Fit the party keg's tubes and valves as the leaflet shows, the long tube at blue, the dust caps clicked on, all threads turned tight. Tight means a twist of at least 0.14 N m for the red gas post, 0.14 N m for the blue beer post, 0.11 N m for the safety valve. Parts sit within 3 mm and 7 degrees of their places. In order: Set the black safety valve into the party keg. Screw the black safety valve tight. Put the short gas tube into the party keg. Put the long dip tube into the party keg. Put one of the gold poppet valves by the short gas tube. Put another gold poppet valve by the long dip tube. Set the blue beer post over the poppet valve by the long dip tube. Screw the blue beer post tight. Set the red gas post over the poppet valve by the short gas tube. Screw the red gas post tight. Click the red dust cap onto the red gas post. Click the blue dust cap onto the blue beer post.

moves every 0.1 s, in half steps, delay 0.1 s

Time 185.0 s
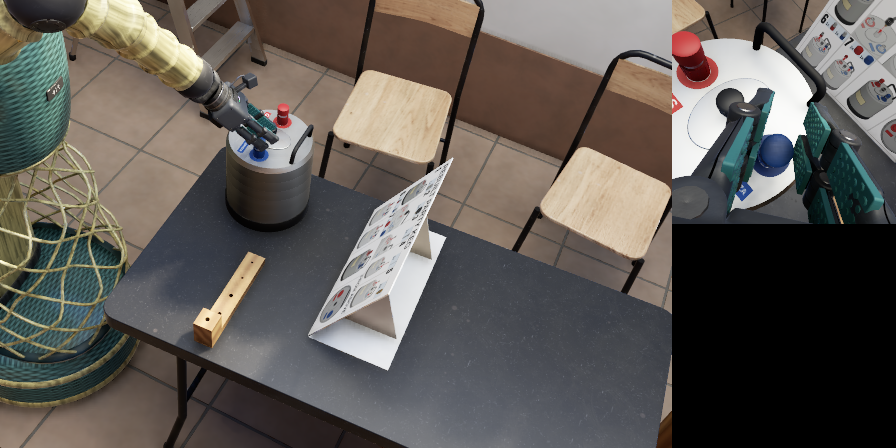C549 R489806575565575512519500402036e408673501

hold
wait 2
R487472499
R474444495500500500540
R462422494500500500540
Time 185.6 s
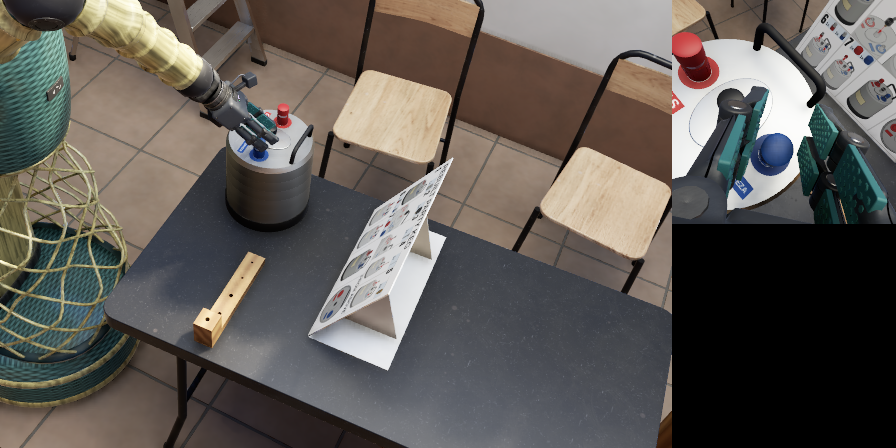C549 R488804575565575513519500402038e406671501

R457414491500500500540e402424522
R453416490500500500540e392424528
R449420491500500500534
R453434492
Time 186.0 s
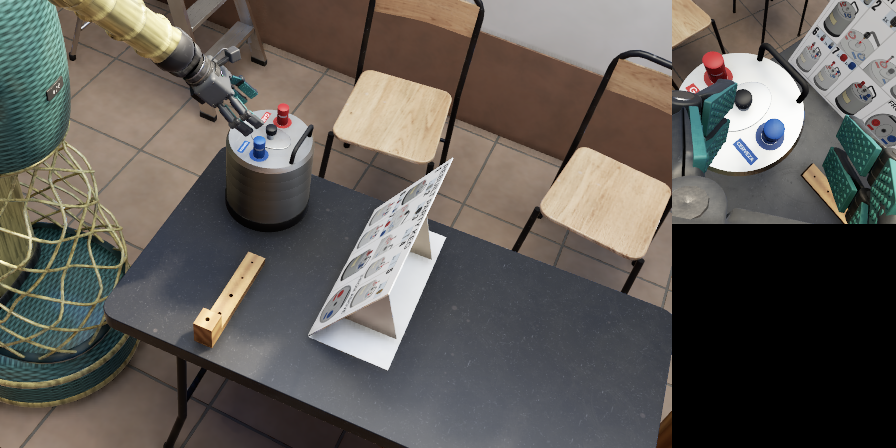C549 R478786573566574513519500402092e385655505

R461450492e424462517
R481476496e460484503
R496494499e490496500
Re500498502
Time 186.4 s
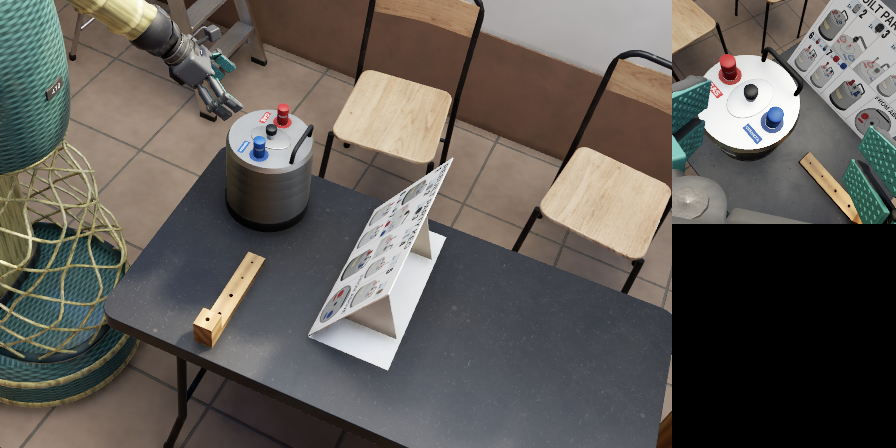C549 R470775571566574513519500402112e369647507

hold
hold
hold
hold
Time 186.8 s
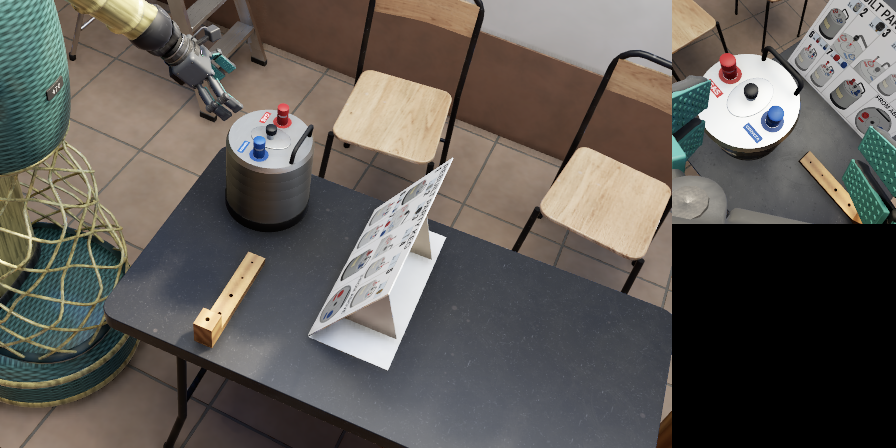C549 R470775571566574513519500402112e369647507

hold
hold
hold
hold
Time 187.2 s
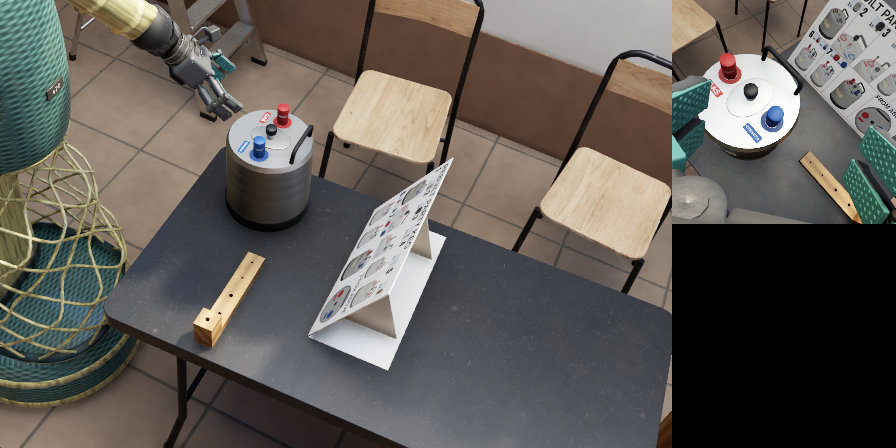C549 R470775571566574513519500402112e369647507

hold
hold
hold
hold
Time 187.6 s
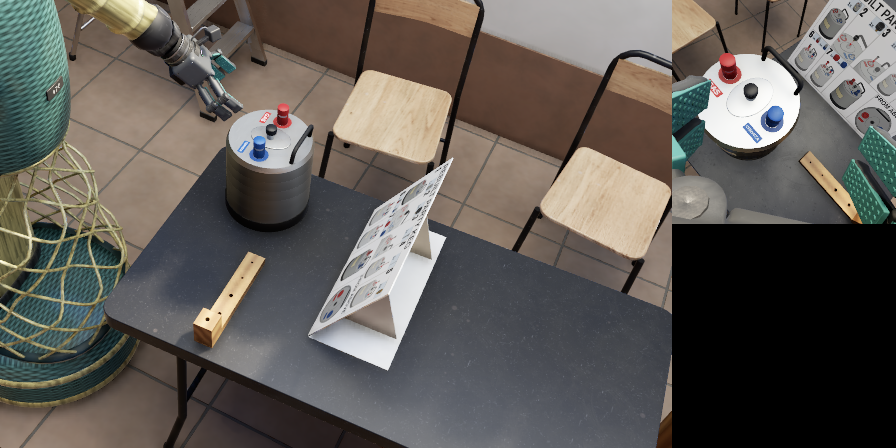C549 R470775571566574513519500402112e369647507

done
